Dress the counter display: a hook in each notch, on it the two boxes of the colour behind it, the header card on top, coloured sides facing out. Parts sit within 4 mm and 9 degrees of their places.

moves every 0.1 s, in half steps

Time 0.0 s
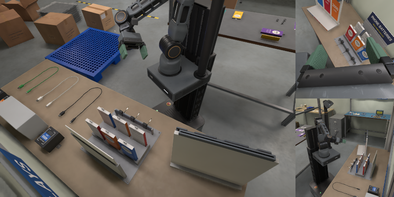C550 R476605402526543414420459455094e541559470

R500500500500500500493
R497506499504500505500
R494514495508500512500
R490522495513498521500
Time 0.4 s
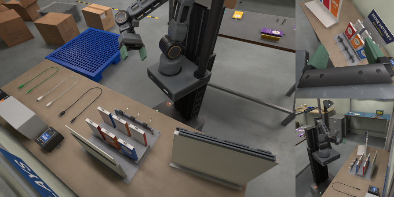C550 R476606402525547415422457454087e541559470

R485528492517498528493
R482532491520496531500
R483532493518496532493
R483534493519494534500
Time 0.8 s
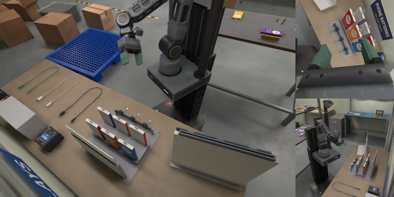C550 R472613400513563424436447445073e540559472

R485534492518494532493
R484532490516492533500
R482532491516492533493
R482532491517490535500
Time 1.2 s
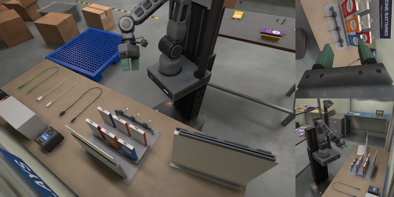C550 R469620398502573432451442436059e538559473

R483530493516488533493
R485530492514488533500
R485532492514488533493
R485532492514486533500
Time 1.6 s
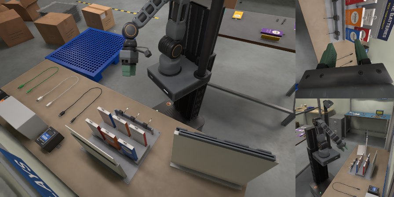C550 R466626396489580440471440425045e535559474

R482530491514486533493
R484530490512486532500
R486532490512484532496
R485530492514482531500
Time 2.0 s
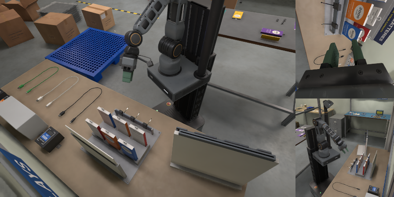C550 R462634394474581447497445417034e532558472

R485530492514482531500
R486532490511482530500
R486532488509482531500
R484530488509480531500
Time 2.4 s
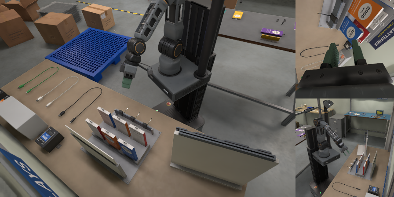C550 R458641392463578450520454413034e527557469

R484530490511480530500
R486532490511478530500
R486534490509478529500
R487534492509476529500
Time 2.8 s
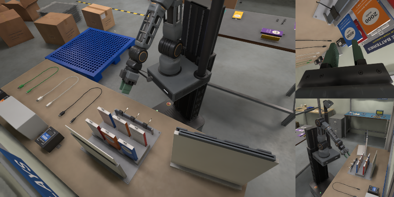C550 R455648389455573449543468415034e522557464

R489534491509476529500
R489538491509474529500
R489540493506472527500
R490542495504472526500
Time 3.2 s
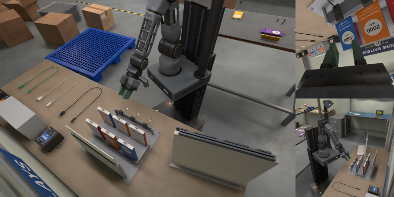C550 R453656387451566444564484425034e515558456

R492544496503472524500
R492548496501470525500
R494550500500468521500
R497546503499472517500
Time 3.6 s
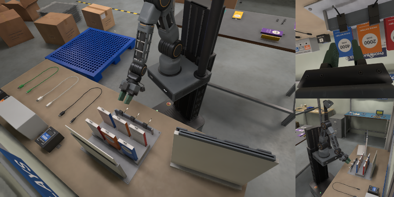C550 R451667387454559434581497441034e504561447

R499536503495480512500
R501522502496488508500
R501510502
hold
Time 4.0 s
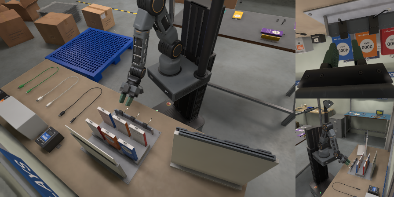C550 R451671387456556429585500447034e497564442

hold
R499500498
R495500491
R489504485
R482508474500502500500
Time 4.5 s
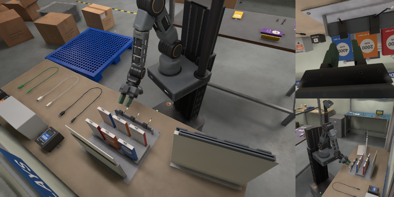C550 R450671386456556430585500447034e496565441

R477508467500504500500
R477508465
R480510470500502500500
R485510479
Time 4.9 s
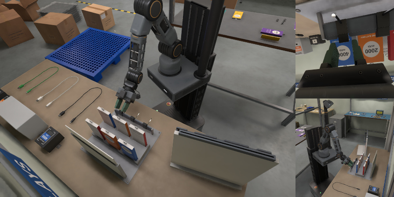C550 R445673379455556430584500445034e493568437

R490508486
R496504493
hold
hold
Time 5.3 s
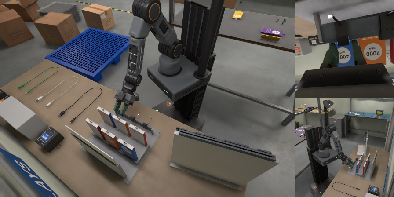C550 R444674377454556431584500445034e492569435

R498500501500500500493
R498500501
hold
hold
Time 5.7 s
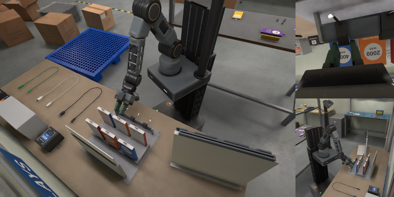C550 R444674377454556431584500445027e492569435

R500500500500502500493
hold
R501500502500500500493
hold
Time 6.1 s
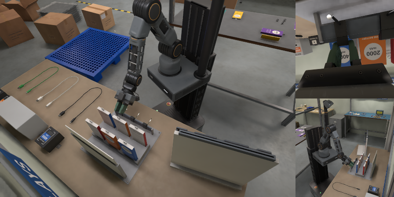C550 R444674377454556431583500445021e492569435

R500498500500500500493
R500488500500500500504
R500472500
R501456502
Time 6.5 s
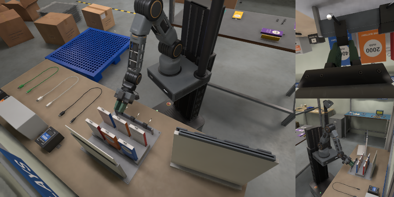C550 R444670377454556431583500445021e494567437

R502448499
R507448496501500502500
R515454489500498506500
R533456477499496511500
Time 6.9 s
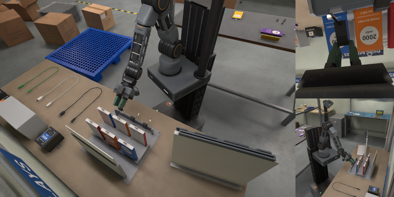C550 R446661376453555431584502445021e502562443

R552456465498496515500
R567452454498496520500
R578448447498494521500
R582448447499492517500
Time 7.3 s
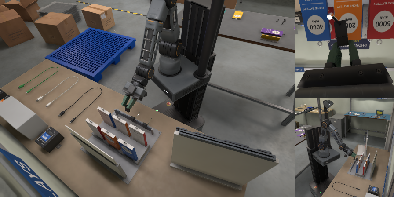C550 R462649365449547428585513449021e512560446

R582448447500494515500
R582450447500494513500
R584452447500494508500
R584450447
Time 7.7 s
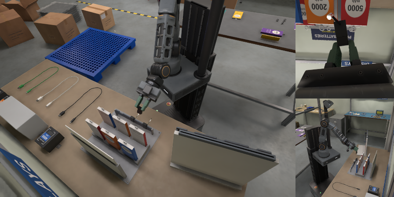C550 R480639354449543426586520452021e519558450

R584452447501496502500
R583454445501494497500
R583456445503496495500
R583454445503496491500
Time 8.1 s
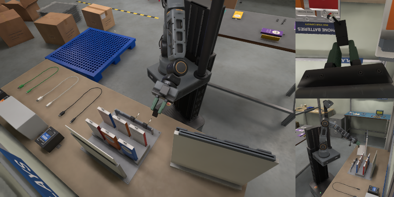C550 R498629342452545425587518455021e522558450

R585454444504494486500
R585454442505494484500
R581456443505492482500
R580456446504490480500
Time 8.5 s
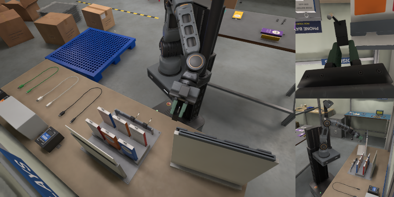C550 R514620331460552424591510459021e525559446

R571460453504490480500
R554470464503492484500
R535482477501494489500
R515492489
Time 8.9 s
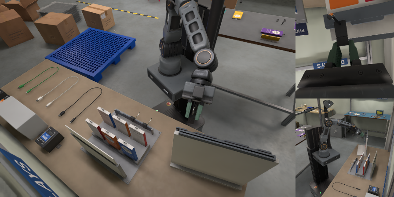C550 R526613323471557423594500465021e526560441

hold
hold
hold
hold
R496500489
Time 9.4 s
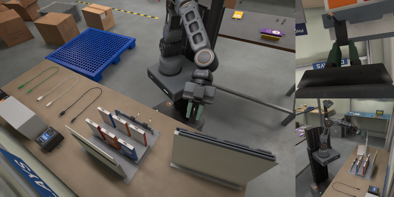C550 R526613323472557423594500465021e527560441

R494500475
R494506466499498498500
R494512468
R496518480
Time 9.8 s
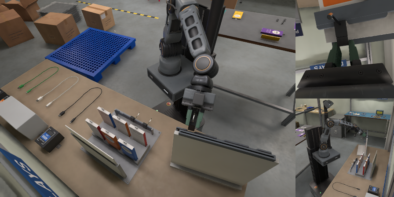C550 R525614316473557423594499466021e527562436

R500524492
R502528499498500501500
R501524502496500501500
R501524504496500501500
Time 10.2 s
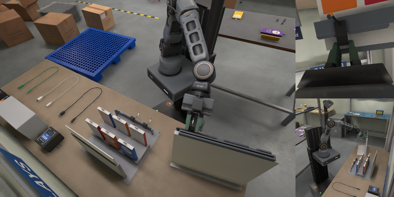C550 R525620315472555422594499466021e527563434

R501516502496500501500
R501510502498500501500
hold
hold
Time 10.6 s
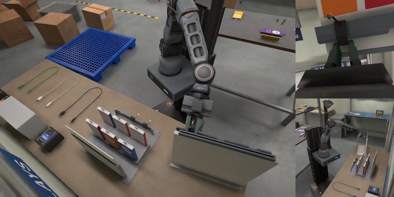C550 R525621316472554421594499466021e527563433

hold
R501500502500500500512
hold
hold
hold
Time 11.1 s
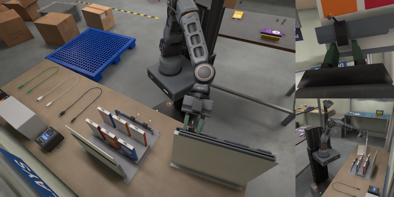C550 R525622316472554421594499466033e527563433

hold
hold
R502494506
R505488517
R509478537
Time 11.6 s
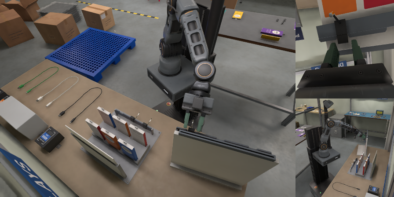C550 R526620318472554421594499466033e527563435

R514470558
R502482568501502504500
R478506563500504508500
R452534555499506511500
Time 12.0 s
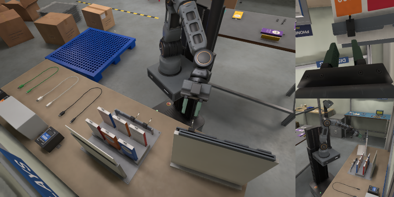C550 R524619331469553421593502464033e526559446

R432554550500508513500
R423562549502508512500
R421566550502508512500
R421566550502506508500
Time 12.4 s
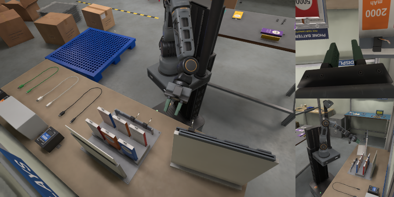C550 R508632342460550424591511459033e524558449

R421566550504506505500
R421568550504506501500
R425568548506506498500
R426568550507506496500
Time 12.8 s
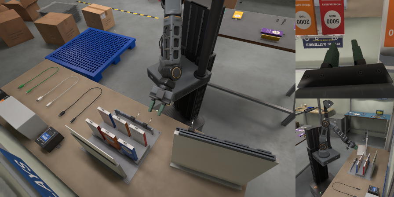C550 R492647353457553427589512456033e521559448

R426566550506508492500
R426568550507510489500
R423570549507510487500
R427566548505510484500
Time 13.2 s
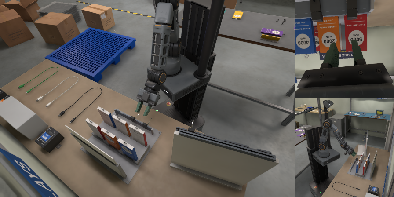C550 R475661363457560433587507451033e515560442

R431564547507512481500
R443552539505510484500
R460536525503506491500
R479520515503504495500
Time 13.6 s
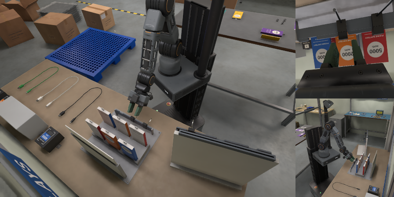C550 R464671371459566438584501446033e507563437

R494506506
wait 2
R500500500
R499502496
R495504489
